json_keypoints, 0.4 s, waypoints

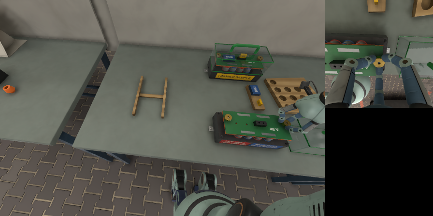R 306 -233 960, 0 0 -100, -47 -88 0, 18, tips 0 -16 146, 15 7 145, -16 10 146. Base. Camera 46 218 1417, 50 6 -86, 12 -99 0
{"arm": {"points": [306.1, -233.3, 1080.2, 315.1, -216.0, 960.3, 297.2, -250.0, 960.2], "thumb": [0.0, -16.0, 146.0], "index": [15.5, 6.9, 145.3], "middle": [-15.6, 10.1, 145.9]}, "base": [0.0, 0.0, 0.000]}

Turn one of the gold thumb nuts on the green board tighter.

{"arm": {"points": [305.1, -233.5, 1081.2, 309.1, -224.1, 961.2, 301.0, -242.4, 961.2], "thumb": [0.5, -6.8, 141.5], "index": [1.8, 4.3, 138.7], "middle": [-6.3, 0.5, 139.5]}}
